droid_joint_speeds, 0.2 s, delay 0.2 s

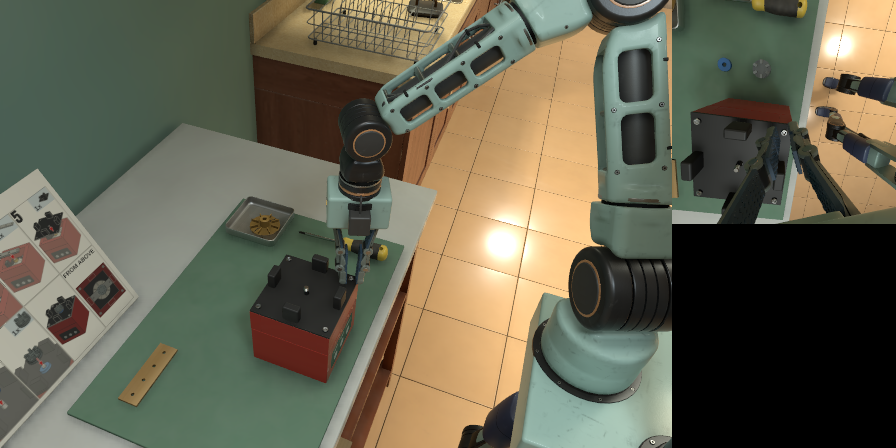R joints 67 34 72 124 -42 52 -83, 405 -52 164, 0 0 -100, -92 -39 0, 16. Torso joints 430. Base. Camera 223 575 855, 24 -70 -67, -93 -36 5

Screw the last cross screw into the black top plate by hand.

[0.13, 0.44, 0.33, 0.01, -0.40, 0.34, -1.87, 0.89, 0.000, 0.000, 0.000, 0.00]
